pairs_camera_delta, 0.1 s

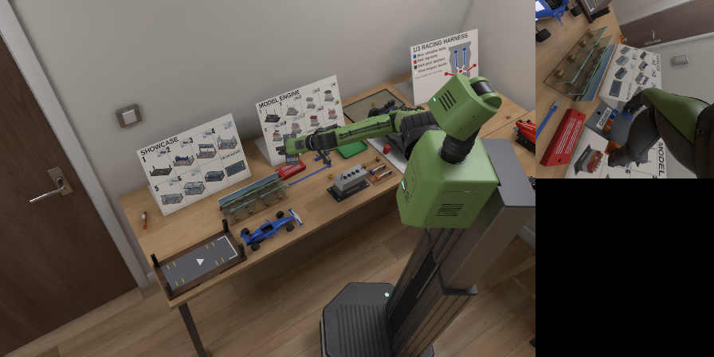R 101 -121 1727, -8 -5 100, -99 13 -8, 86, tips 15 -1 124, 24 100 125, 7 100 125, -10 43 56. Base. Camera 1447, 0 -64 -77

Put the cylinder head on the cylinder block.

position x=+0 y=+0 z=-1 rotation rx=+0.1 ry=-0.1 rz=+0.0 grip=-15 thumb thumb_x=+2 thumb_y=+39 thumb_z=-4 index index_x=-1 index_y=-20 index_z=+2 middle middle_x=+0 middle_y=-20 middle_z=-1 ring ring_x=+0 ring_y=+0 ring_z=+0 | base forward=-47 left=+2 turn_left=-5.5
